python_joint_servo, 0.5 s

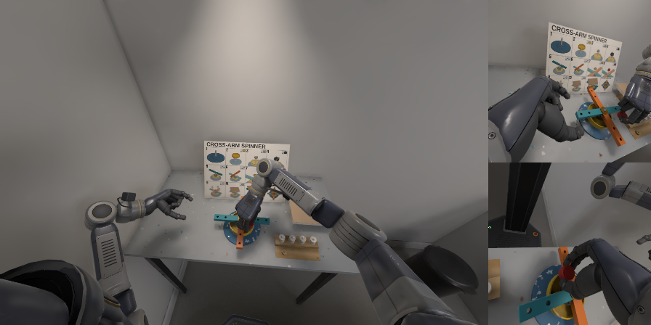R joints -1 63 -66 50 90 -97 -100, 444 45 113, -1 -1 -100, -84 55 0, 22, tips 15 29 124, 24 65 125, 6 67 125, -10 43 56, -22 42 51. L joints 78 16 -35 100 71 -93 1, 425 283 192, 8 -80 -59, -100 -10 0, 41, tips 15 -8 125, 15 -85 126, 6 -43 74, -10 -41 66, -21 -39 60. Torso joints 660. Base. Camera 117 15 710, 75 12 -65, 16 -99 0
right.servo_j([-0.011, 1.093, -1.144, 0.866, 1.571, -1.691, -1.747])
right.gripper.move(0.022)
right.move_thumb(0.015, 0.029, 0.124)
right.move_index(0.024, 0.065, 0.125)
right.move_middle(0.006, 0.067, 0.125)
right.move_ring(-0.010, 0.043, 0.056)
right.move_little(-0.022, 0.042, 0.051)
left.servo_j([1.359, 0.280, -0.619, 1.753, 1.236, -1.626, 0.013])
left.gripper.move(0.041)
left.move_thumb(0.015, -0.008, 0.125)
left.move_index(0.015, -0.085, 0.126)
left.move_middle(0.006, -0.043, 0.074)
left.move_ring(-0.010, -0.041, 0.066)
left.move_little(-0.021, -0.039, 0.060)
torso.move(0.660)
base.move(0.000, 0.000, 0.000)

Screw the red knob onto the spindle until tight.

right.servo_j([-0.351, 1.269, -1.108, 0.261, 1.594, -1.742, -2.113])
right.gripper.move(0.008)
right.move_thumb(0.018, 0.054, 0.115)
right.move_index(0.022, 0.051, 0.121)
right.move_middle(0.006, 0.054, 0.120)
right.move_ring(-0.010, 0.042, 0.056)
right.move_little(-0.021, 0.041, 0.051)
left.servo_j([1.359, 0.278, -0.620, 1.756, 1.235, -1.626, 0.014])
left.move_thumb(0.015, -0.009, 0.125)
left.move_ring(-0.010, -0.040, 0.066)
